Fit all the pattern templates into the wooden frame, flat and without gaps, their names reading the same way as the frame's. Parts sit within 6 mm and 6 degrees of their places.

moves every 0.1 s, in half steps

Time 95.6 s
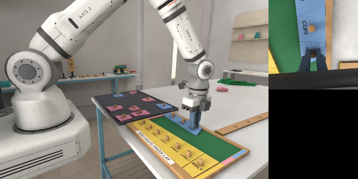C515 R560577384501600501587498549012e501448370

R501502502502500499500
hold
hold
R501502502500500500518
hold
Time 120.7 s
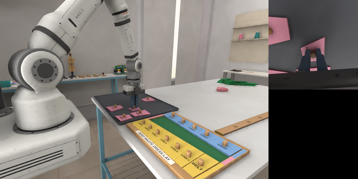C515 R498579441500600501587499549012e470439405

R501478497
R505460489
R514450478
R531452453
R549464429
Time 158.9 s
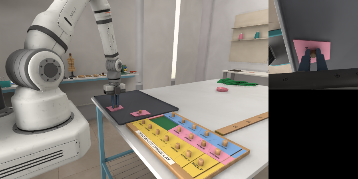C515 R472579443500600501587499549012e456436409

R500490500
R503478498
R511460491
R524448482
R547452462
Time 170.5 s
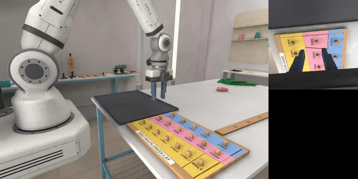C515 R524552404501600501587499549043e468425374

R432452502
R432476502
R442492503
R459500503
R475500502
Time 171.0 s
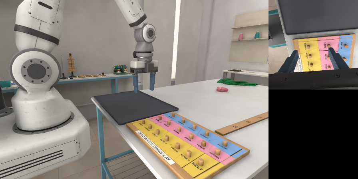C515 R510545404501600501587499549070e454420370

R488500501
hold
hold
hold
hold
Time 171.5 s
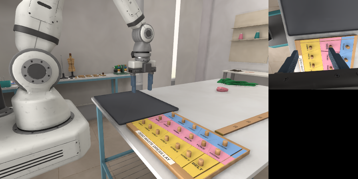C515 R507545405501600501587499549070e453419370

hold
hold
hold
hold
hold
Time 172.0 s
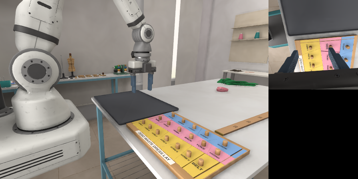C515 R507545404500600501587499549070e453419370

done
